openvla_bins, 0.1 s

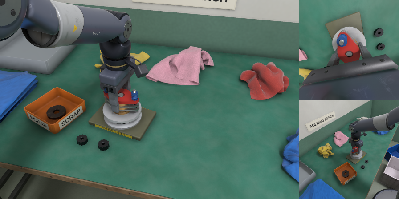R -81 4 754, 1 77 64, -40 59 -71, 58. Camera 559, 0 -77 -64

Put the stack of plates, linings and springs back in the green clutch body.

128 128 128 128 128 128 111
